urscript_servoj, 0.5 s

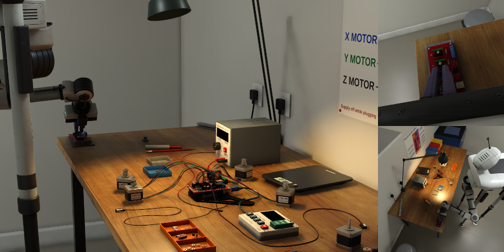R joints -102 67 107 136 -22 -101 85, 577 274 52, 28 59 -76, 91 -42 1, 8. Torso joints 622. Base. Camera -682 -1603 548, 68 70 -21, 72 -70 0
servoj([-1.7817, 1.1728, 1.8630, 2.3685, -0.3769, -1.7554, 1.4826])
rq_move(237)
set_torso([0.622])
set_base([0.000, 0.000, 0.0000])

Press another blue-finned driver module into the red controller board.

servoj([-1.7751, 1.1682, 1.8741, 2.3524, -0.3728, -1.7562, 1.4766])
rq_move(255)
set_torso([0.621])
set_base([0.000, 0.000, 0.0001])
